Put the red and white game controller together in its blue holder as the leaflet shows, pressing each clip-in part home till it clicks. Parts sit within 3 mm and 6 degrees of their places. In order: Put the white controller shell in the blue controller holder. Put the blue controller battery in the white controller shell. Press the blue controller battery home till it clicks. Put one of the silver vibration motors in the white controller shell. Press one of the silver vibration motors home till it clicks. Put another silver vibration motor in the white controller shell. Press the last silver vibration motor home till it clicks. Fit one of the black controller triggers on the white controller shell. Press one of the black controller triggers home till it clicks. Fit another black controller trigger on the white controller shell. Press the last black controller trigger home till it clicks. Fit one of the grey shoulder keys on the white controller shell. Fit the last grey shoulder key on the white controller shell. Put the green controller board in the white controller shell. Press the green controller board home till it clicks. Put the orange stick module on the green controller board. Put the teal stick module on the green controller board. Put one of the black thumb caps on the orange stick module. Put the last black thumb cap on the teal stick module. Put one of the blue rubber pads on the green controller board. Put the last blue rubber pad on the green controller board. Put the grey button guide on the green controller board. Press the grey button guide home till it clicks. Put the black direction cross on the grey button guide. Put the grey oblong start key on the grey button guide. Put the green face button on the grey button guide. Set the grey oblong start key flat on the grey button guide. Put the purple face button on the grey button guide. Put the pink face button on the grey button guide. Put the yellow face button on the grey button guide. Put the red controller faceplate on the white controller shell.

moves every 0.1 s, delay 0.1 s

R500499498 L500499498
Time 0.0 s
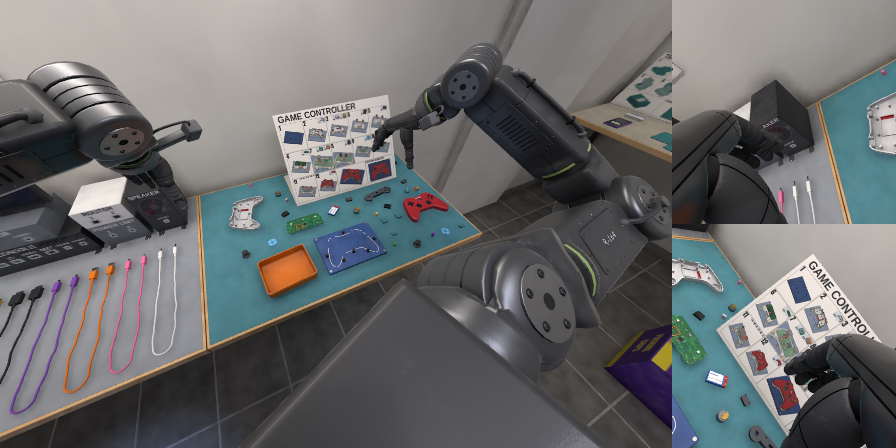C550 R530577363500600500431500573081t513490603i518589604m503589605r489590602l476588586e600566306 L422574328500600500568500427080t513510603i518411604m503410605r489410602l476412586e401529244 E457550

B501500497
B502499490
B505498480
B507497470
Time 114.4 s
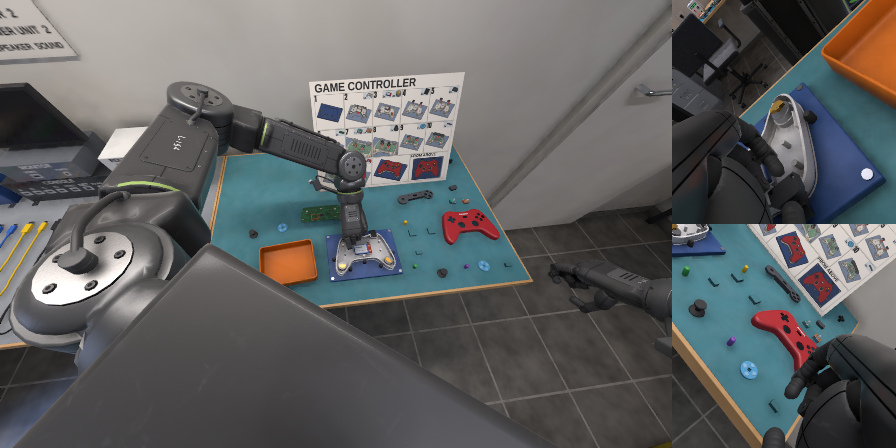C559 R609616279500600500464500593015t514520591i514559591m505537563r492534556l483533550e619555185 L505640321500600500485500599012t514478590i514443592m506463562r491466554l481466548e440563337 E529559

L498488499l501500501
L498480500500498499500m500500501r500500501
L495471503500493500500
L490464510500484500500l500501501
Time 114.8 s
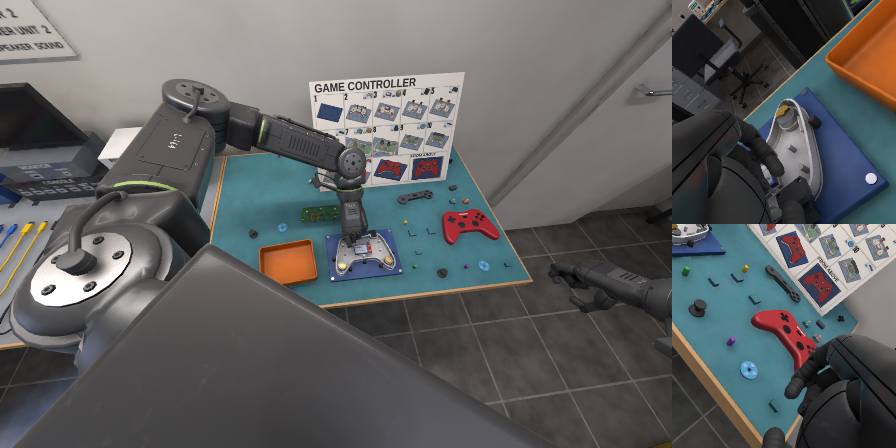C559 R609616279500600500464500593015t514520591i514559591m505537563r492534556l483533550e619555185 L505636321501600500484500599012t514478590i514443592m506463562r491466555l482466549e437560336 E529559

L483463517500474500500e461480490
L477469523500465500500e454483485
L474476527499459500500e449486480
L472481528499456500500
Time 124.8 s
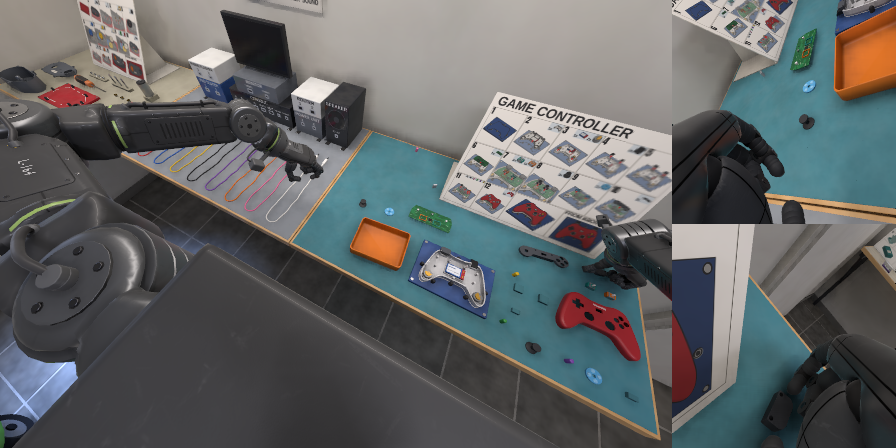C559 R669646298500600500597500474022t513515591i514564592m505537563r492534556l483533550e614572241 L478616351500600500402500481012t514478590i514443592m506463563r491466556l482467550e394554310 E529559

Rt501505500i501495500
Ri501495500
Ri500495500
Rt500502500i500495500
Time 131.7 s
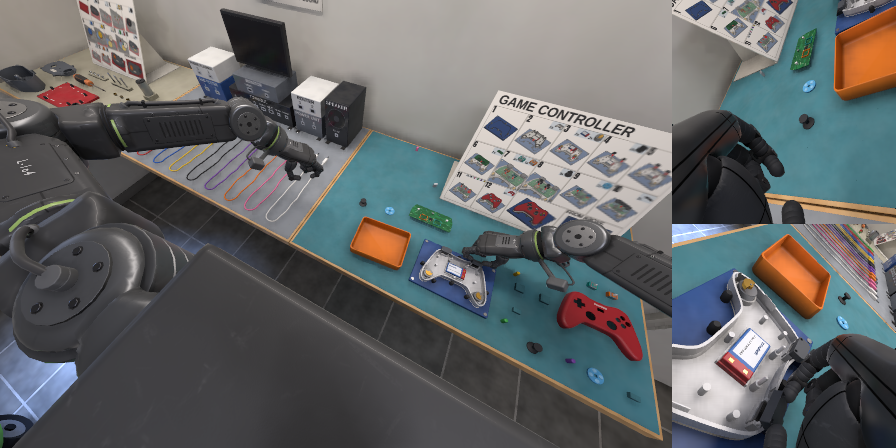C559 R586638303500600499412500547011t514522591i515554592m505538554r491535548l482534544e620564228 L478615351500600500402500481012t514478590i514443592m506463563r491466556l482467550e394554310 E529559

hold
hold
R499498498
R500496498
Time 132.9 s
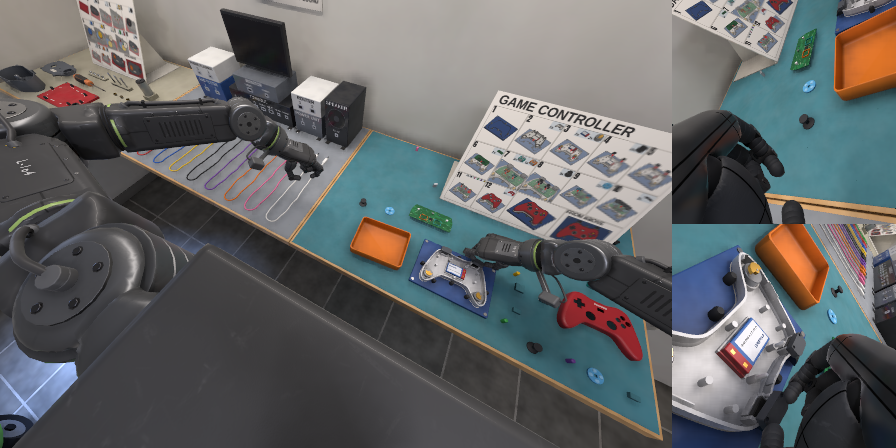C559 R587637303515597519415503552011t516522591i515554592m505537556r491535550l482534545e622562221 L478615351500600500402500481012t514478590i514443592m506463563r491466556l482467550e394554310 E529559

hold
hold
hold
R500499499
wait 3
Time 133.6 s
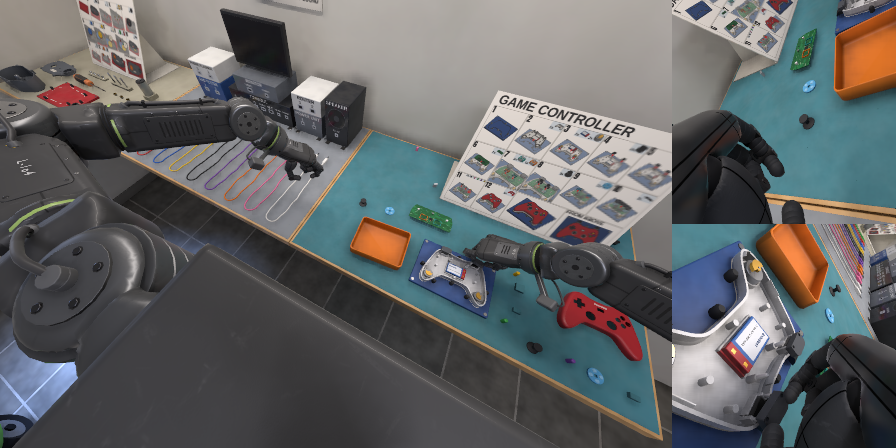C559 R587637303516596521415503552011t516522591i515554592m505537556r491535551l482534545e622561220 L478615351500600500402500481012t514478590i514443592m506463563r491466556l482467550e394554310 E529559

hold
R500500499501500498500
R500500498504500496500e501494499
R499500498506501493500
R498499498508501492500
R498499498508501492500
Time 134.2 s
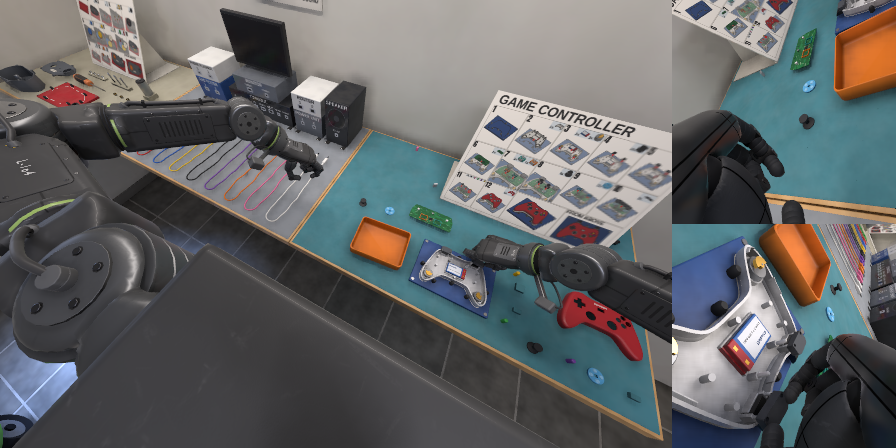C559 R587636303523594526415506553011t516522591i515554592m505537556r491535551l482534545e623560220 L478614351500600500402500481012t514478590i514443592m506463563r491466556l482467550e394554310 E529559

R498500498508501492500
R498500499507500494500t498502499m500500501r500499500
R499500499505500496500
hold
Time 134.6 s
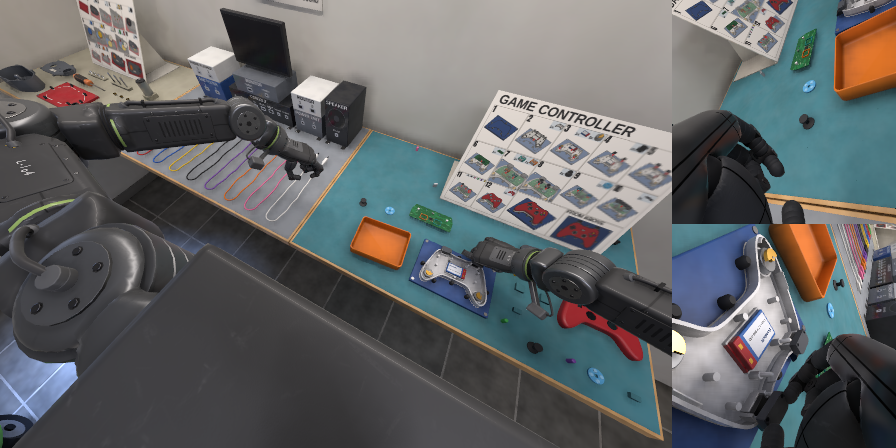C559 R587636303529590533416508554011t515522591i515554592m505537557r491535551l482534545e623561218 L478614351500600500402500481012t514478590i514443592m506463563r491466556l482467550e394554310 E529559

R499501499
R499502500
hold
R500502500
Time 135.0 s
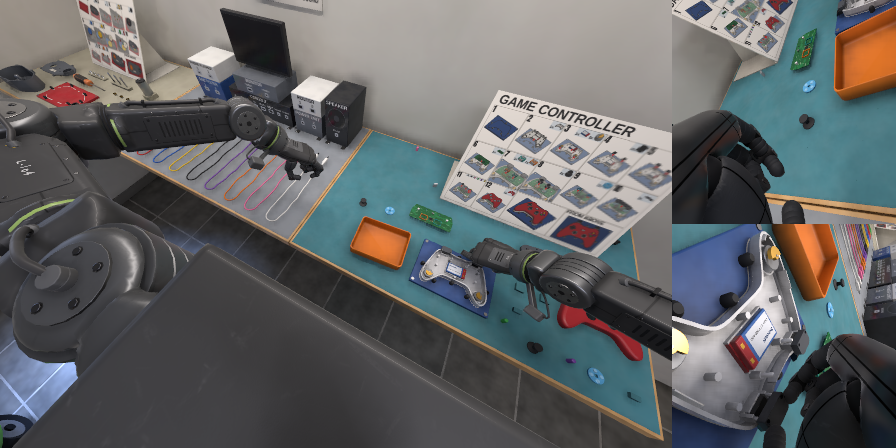C559 R587637303530589534416508554010t514522591i515554592m505537557r491535551l482534545e623562218 L478614351500600500402500481012t514478590i514443592m506463563r491466556l482467550e394554310 E529559

R500502500
R500503499
R500504499
R500505499
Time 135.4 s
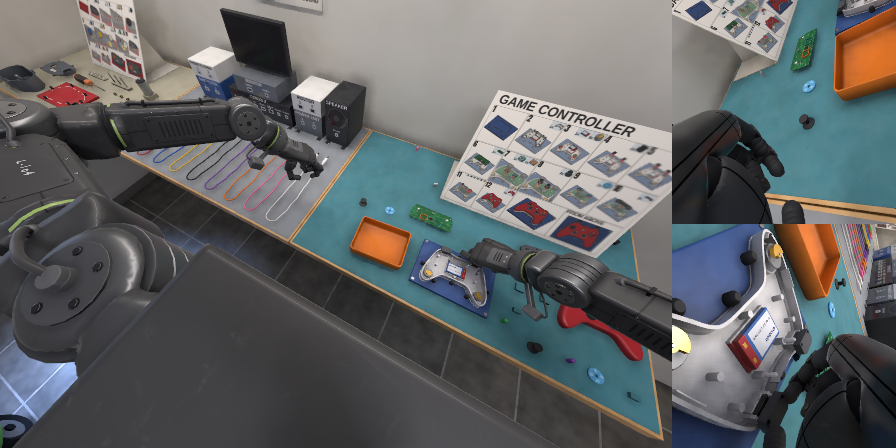C559 R587638304530589534416508554010t514522591i515554592m505537557r491535551l482534545e623562218 L478614351500600500402500481012t514478590i514443592m506463563r491466556l482467550e394554310 E529559

R500506499
R500500499
Rt502503499i501495499
hold
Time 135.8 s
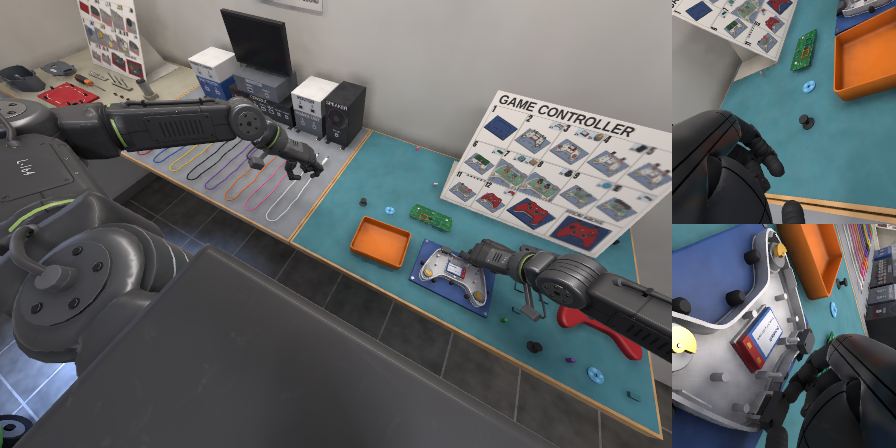C559 R587638304530589534416508554010t513522591i514555592m505537557r491535551l482534545e623562218 L478614352500600500402500481012t514478590i514443592m506463563r491466556l482467550e394554310 E529559

hold
hold
hold
hold
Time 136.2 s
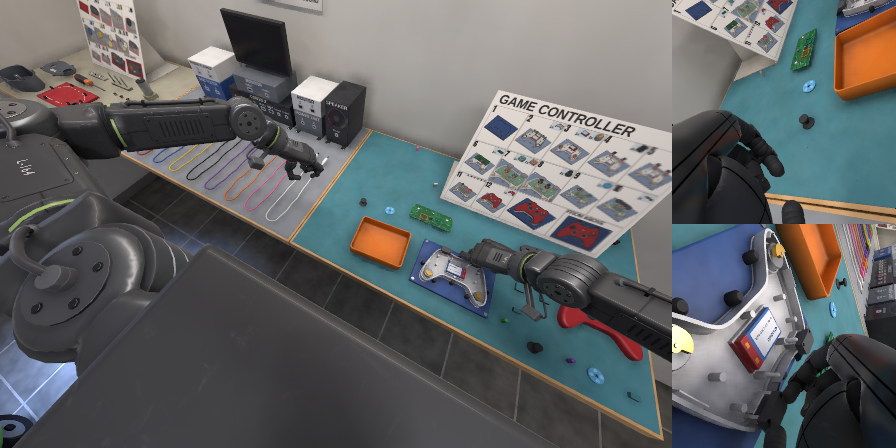C559 R587638304530589534416508554010t514522591i515554592m505537557r491535551l482534545e623562218 L478614352500600500402500481012t514478590i514443592m506463563r491466556l482467550e394554310 E529559

R500500499t500501499i500498499
Rt500499500i500501500
hold
Rt500498500i500502500
Rt500497500i500502500
Rt500496500i500503500
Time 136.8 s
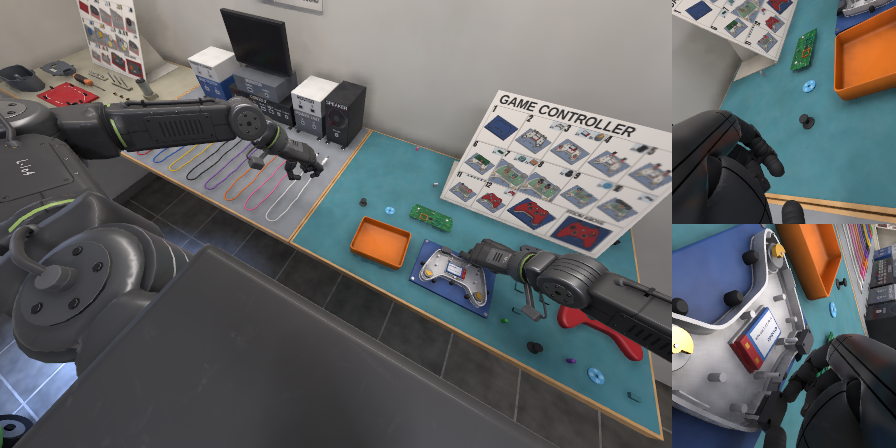C559 R587638303530589534416508554013t514521591i515556592m505537557r491535551l482534545e623562218 L478614351500600500402500481012t514478590i514443592m506463563r491466556l482467550e394554310 E529559

R500499499t500496500i499506500m500500502r500500502l500500501
Rt500498500i499505499m500500504r500499502l500499502
Rm500500504r500499503l500499503
Rm500500503l500499503
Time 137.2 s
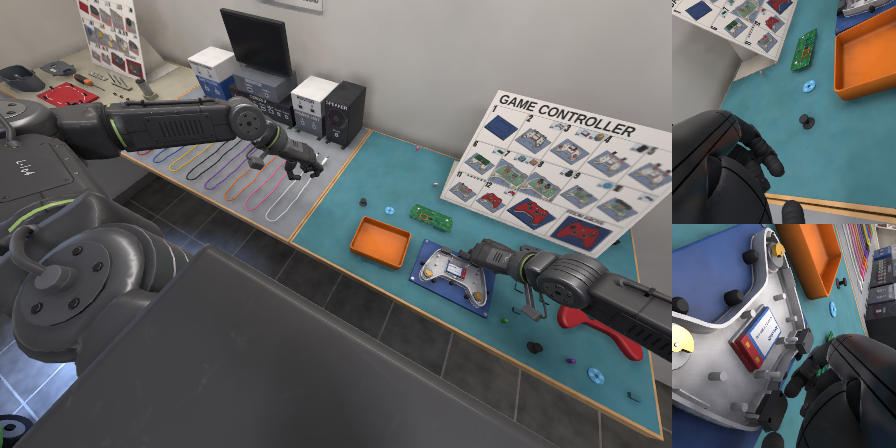C559 R587638303530589534416508554019t513517591i514562592m505536560r491534552l482534547e622562218 L478614351500600500402500481012t514478590i514443592m506463563r491466556l482467550e394554310 E529559

Rr500500502
R500499499m500500501
R500496499r500500501
R499491500500501500500r500500501l500500501
R497486505499507501500
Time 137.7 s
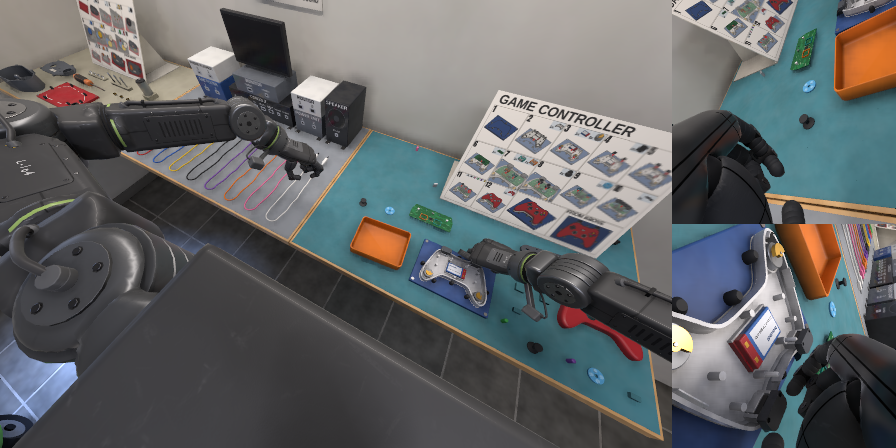C559 R587637303530589534416508554020t513517591i514562591m505536562r491534555l482533549e623562218 L478614351500600500402500481012t514478590i514443592m506463563r491466556l482467550e394554310 E529559

R493483512497515504500
R488486521496525507500
R485490528495533510500
R482495534495539511500
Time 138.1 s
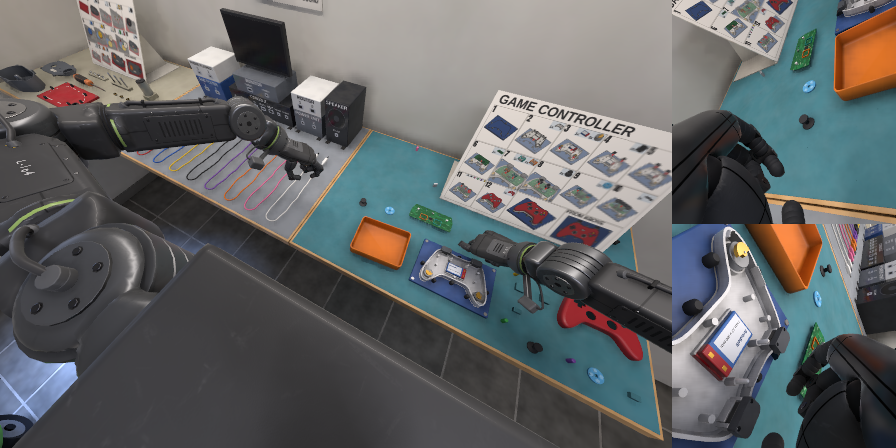C559 R584633309531593522431506572020t513517591i514562591m505536562r491534555l482533550e622564223 L478614352500600500402500481012t514478590i514443592m506463563r491466556l482467550e394554310 E529559

R481498536497543513500
R481500537498544513500e483524542
R481500536500545514500e480523542
R481500536502545514500e477524541
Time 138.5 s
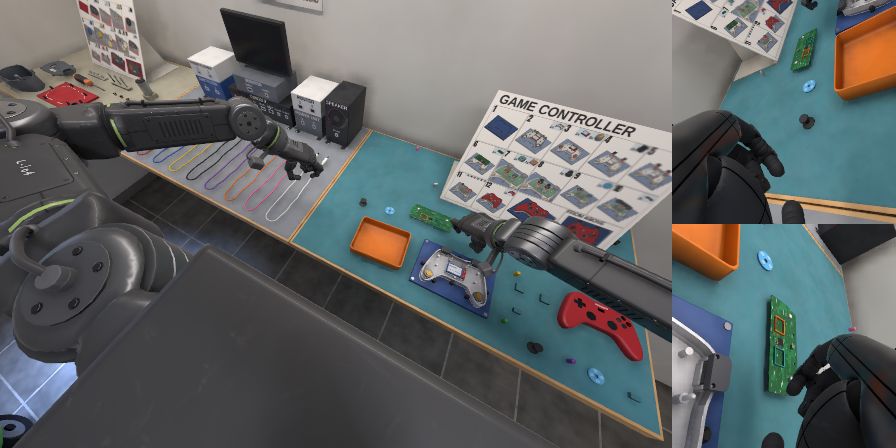C559 R579633319524597506466503594020t513517591i514562591m505536562r491534555l482533550e617571236 L478614351500600500402500481012t514478590i514443592m506463563r491466556l482467550e394554309 E529559

R481500535504544513500e475524539
R482501533505542512500e473524536
R484502530506539511500e472522533
R486504525506534509500e474520528
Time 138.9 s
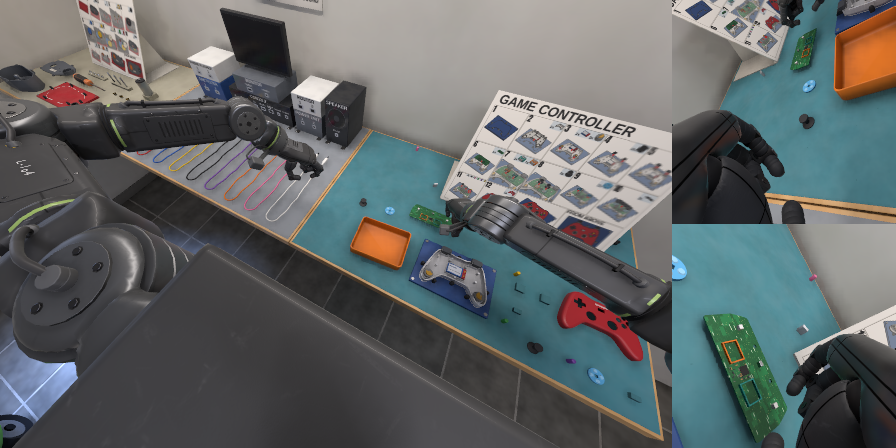C559 R572633330511599500515498599020t513517591i514562591m505536562r491534555l482533550e608579248 L478614351500600500402500481012t514478590i514443592m506463563r491466556l482467550e394554309 E529559

R488506520506528507500
R491508514505520504500
R495509509503512502500
R498508504502507501500
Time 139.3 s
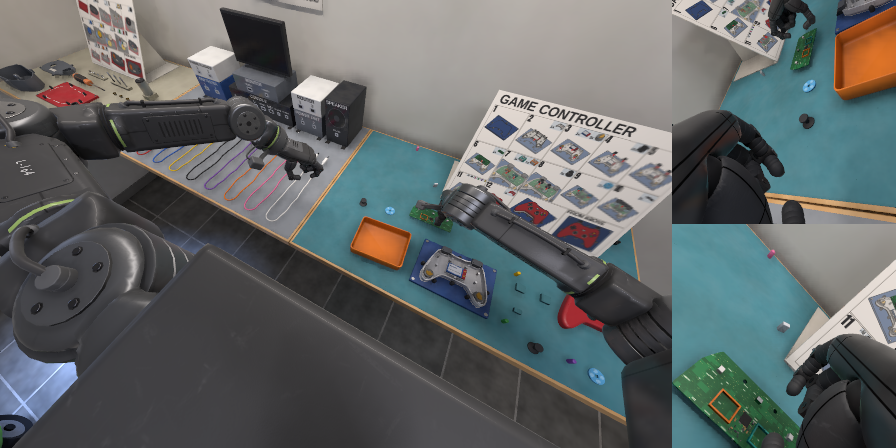C559 R568635337503600503545496589020t513517591i514562591m505536562r491534555l482533550e602584254 L478614351500600500402500481012t514478590i514443592m506463563r491466556l482467550e394554309 E529559

hold
hold
hold
hold
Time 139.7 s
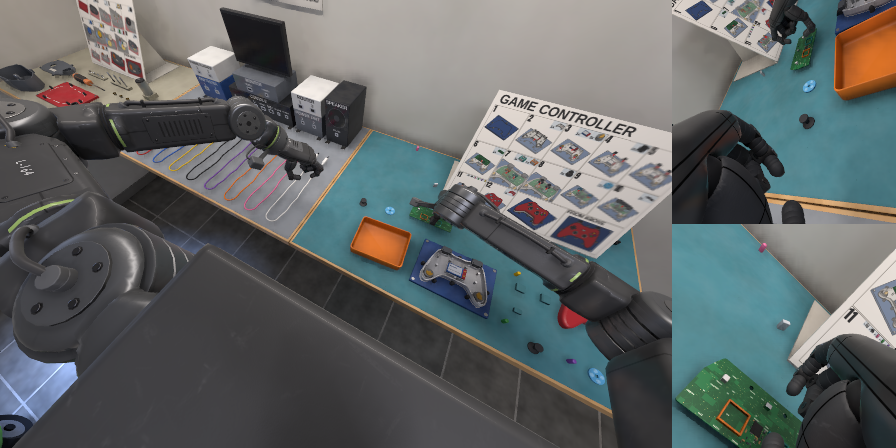C559 R568637338503600504548495587020t513517591i514562591m505536562r491534555l482533550e601585255 L478614351500600500402500481012t514478590i514443592m506463563r491466556l482467550e394554309 E529559

R499504499t500496500i500503500
R499508499t499492501i499508501
R499513498
R499515498
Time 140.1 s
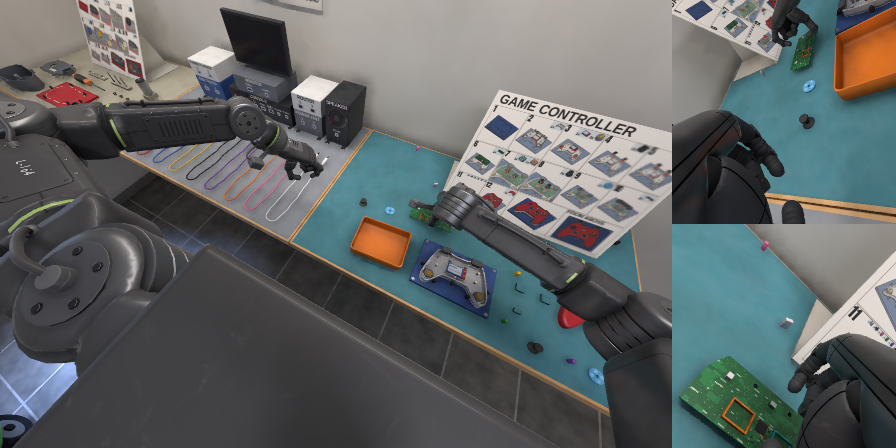C559 R568639338503600504548495587029t513510591i513569592m505536562r491534555l482533550e600586254 L478614351500600500402500481012t514478590i514443592m506463563r491466556l482467550e394554309 E529559

R500514498t500498500
R500510499
R500506499
hold
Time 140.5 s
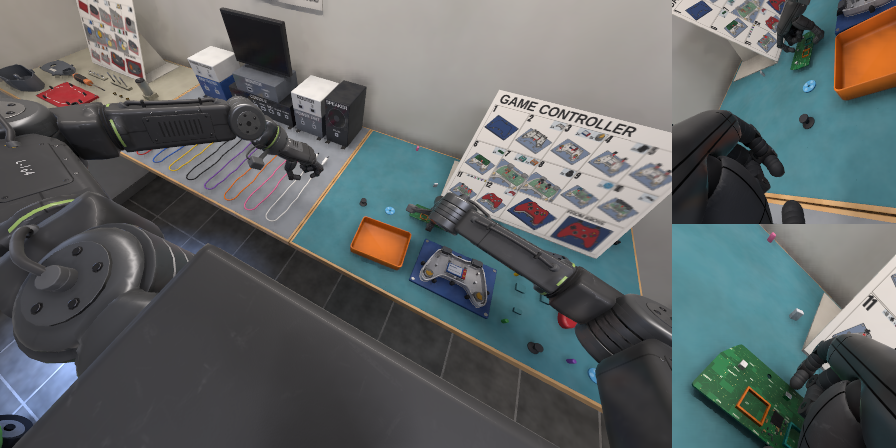C559 R567643338503600504548495587032t513509591i513570592m505536562r491534555l482533550e599588254 L478614351500600500402500481012t514478590i514443592m506463563r491466556l482467550e394554309 E529559

hold
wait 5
R501500498
Ri500500499
hold
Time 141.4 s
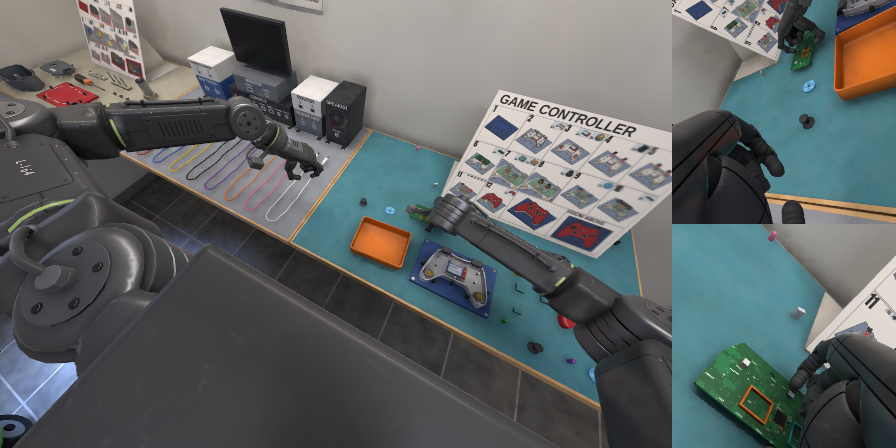C559 R568643338503600505548495587032t513509591i513570592m505536562r491534555l482533550e599588254 L478614351500600500402500481012t514478590i514443592m506463563r491466556l482467550e394554309 E529559

R501499499
hold
Rt500502499i500497500
Rt500505499i500495500
R500500499
Rt501505500i501495500
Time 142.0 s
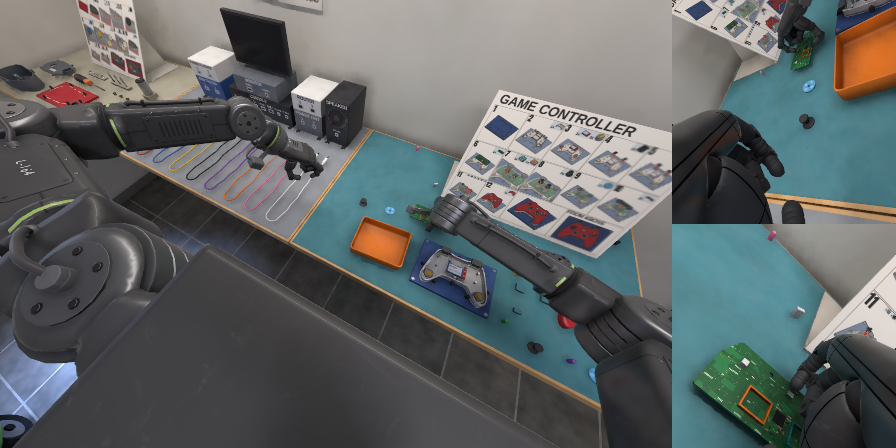C559 R568643338503600504548495587027t513512591i513567591m505536562r491534555l482533550e599588254 L478614351500600500402500481012t514478590i514443592m506463563r491466556l482467550e394554309 E529559

Rt501504500i501495500
R501500499i501495500
Rt500499500i500499500
Rt500502499i500497499m500500498r500500498l501500498
Rt499503499m500500497
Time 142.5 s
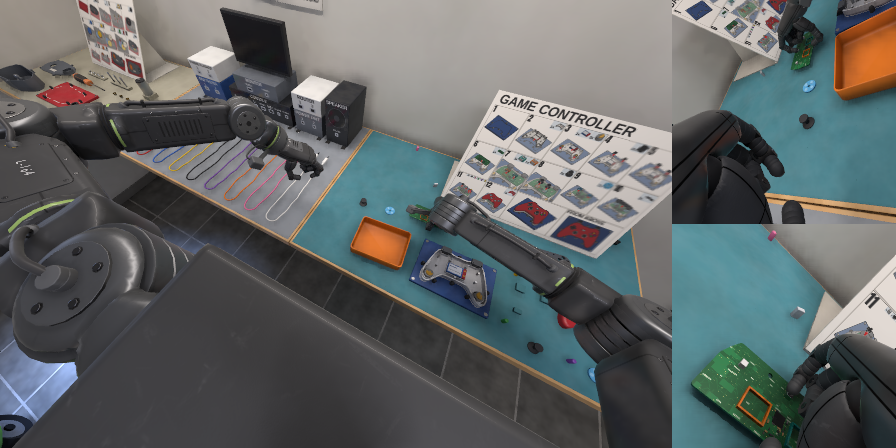C559 R568643339503600504548495587024t514513591i514563591m505536562r491534555l482533550e599588254 L478614351500600500402500481012t514478590i514443592m506463563r491466556l482467550e394554309 E529559

R500500498t500505499i501496499r500500497
Rm500500497l501500498
Rr500500498
Ri500495499m500500497r500500498l500500498
Rr500500498l500500498
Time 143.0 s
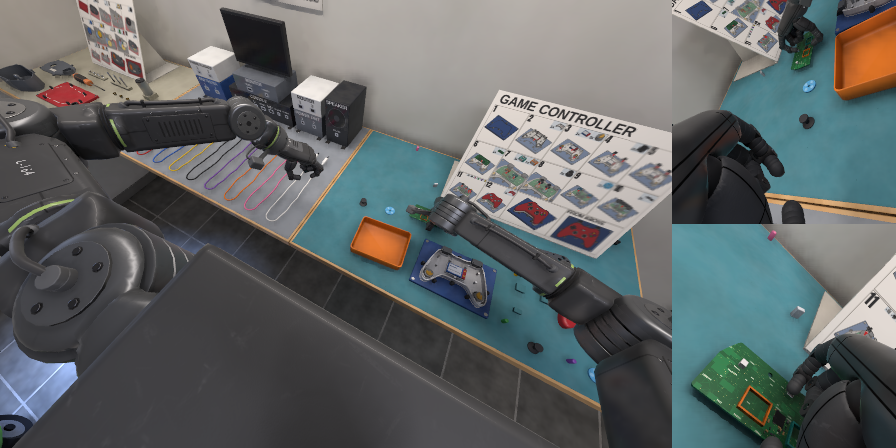C559 R568643338503600505548495587023t513514591i514563591m505537557r492533551l482533546e599588254 L478614351500600500402500481012t514478590i514443592m506463563r491466556l482467550e394554309 E529559

hold
R501499499m500501498r500501498l500501498
R501496499
R501489498
R500480497e506489501
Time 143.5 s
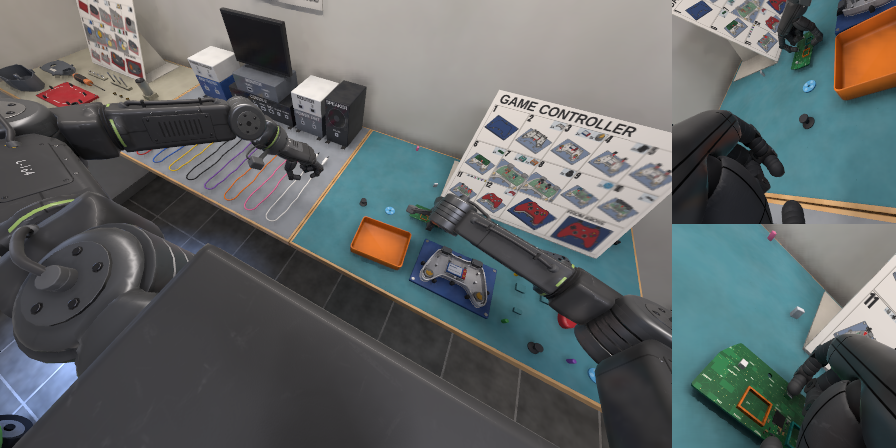C559 R568642338503600504548495587023t513514591i514563591m505538555r492534549l482534544e600588254 L478614351500600500402500481012t514478590i514443592m506463563r491466556l482467550e394554309 E529559

R501471491r500501499l500501499e511485497
R502466481e518477493
R505466466e526468486
R507471452500500500500e531460479
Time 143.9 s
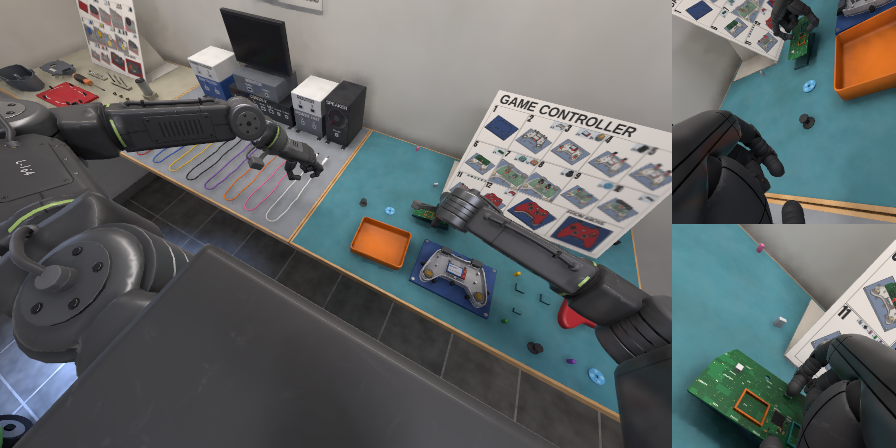C559 R569632333503600505548494587023t514515591i514563591m505538554r492535548l482535543e605581252 L478614351500600500402500481012t514478590i514443592m506463563r491466556l482467550e394554309 E529559

R509479441e533456472
R510485434e530457468
R510492433e526460466
R509498436499501500500e521467467
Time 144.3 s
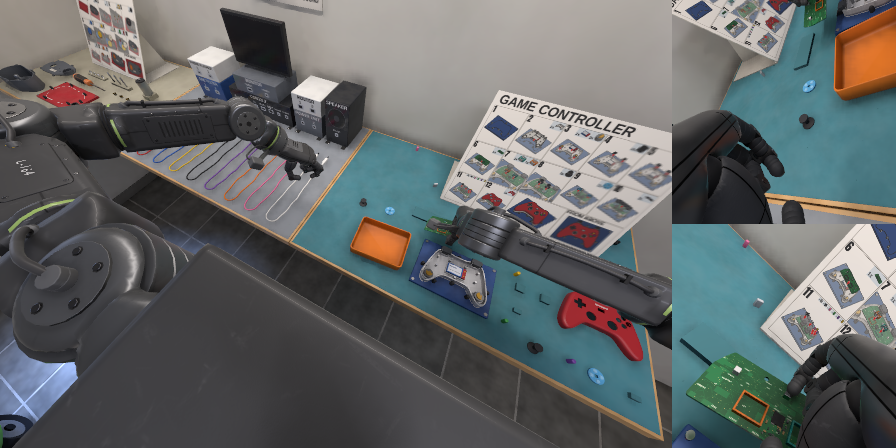C559 R571627314503600506548493587023t514515591i514563591m505538554r492535548l482535543e615568242 L478614351500600500402500481012t514478590i514443592m506463563r491466556l482467550e394554309 E529559

R508505445e515482469
R506513457e510496474
R504516471
R502516484
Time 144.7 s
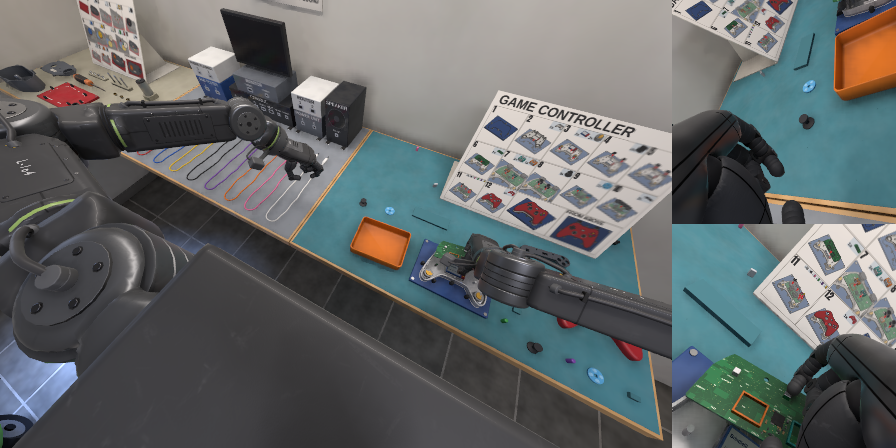C559 R574630299503600506549493587023t514515591i514563591m505538554r492535548l482535543e619564233 L478615351500600500402500481012t514478590i514443592m506463563r491466556l482467550e394554310 E529559

R500512492
hold
R500503498
hold
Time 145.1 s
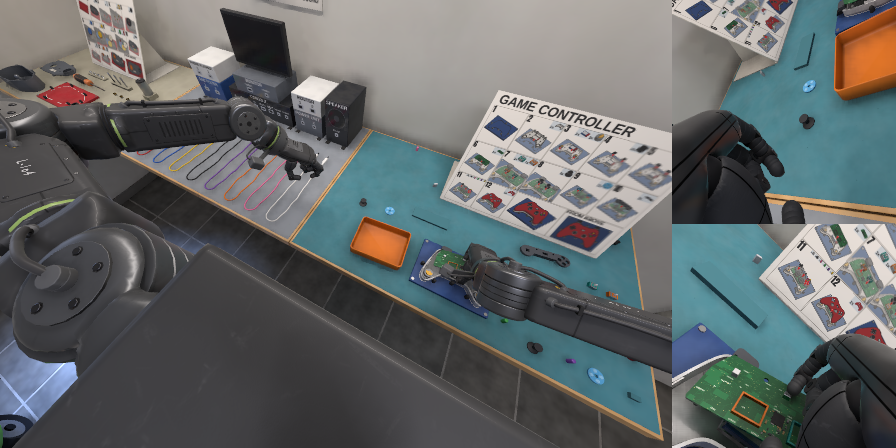C559 R574633297503600505549494587023t514515591i514563591m505538554r492535548l482535543e619566232 L478614351500600500402500481012t514478590i514443592m506463563r491466556l482467550e394554310 E529559

hold
hold
R500499499502500504500
R501499498505499507500
R501499497509498511500
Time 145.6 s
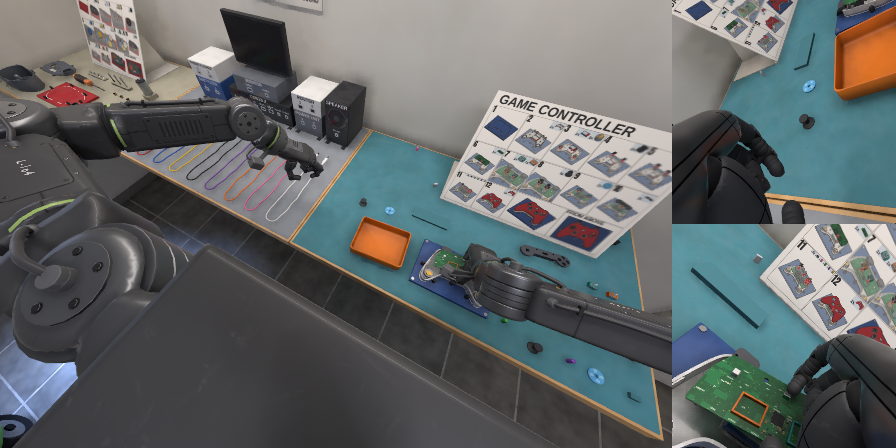C559 R574633297500600507549494587023t514515591i514563591m505538554r492535548l482535543e620566230 L478615351500600500402500481012t514478590i514443592m506463563r491466556l482467550e394554309 E529559

R501500497512498514500
R501500497511498513500
R501500497508498510500
R500499497505499506500
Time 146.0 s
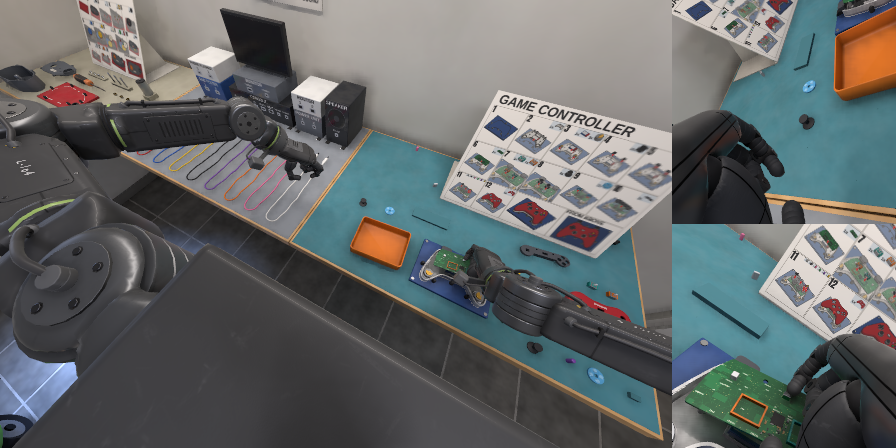C559 R573633297486597518548491587023t514515591i514563591m505538554r492535548l482535543e621567221 L478614352500600500402500481012t514478590i514443592m506463563r491466556l482467550e394554310 E529559

hold
hold
hold
hold
R500500499
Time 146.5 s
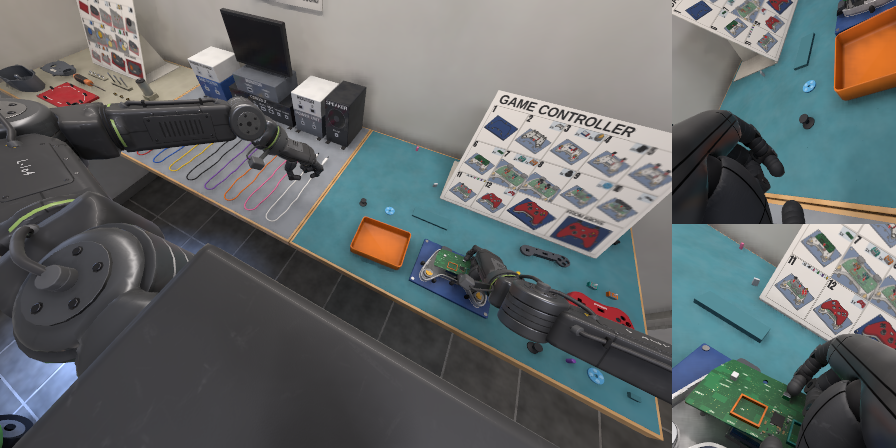C559 R573633297483597520548490587023t514515591i513563592m505538554r492535548l482535543e622567219 L478614351500600500402500481012t514478590i514443592m506463563r491466556l482467550e394554310 E529559

R500500500
R499501500
R499500500
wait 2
R500500499500500501500
R500501499502500503500
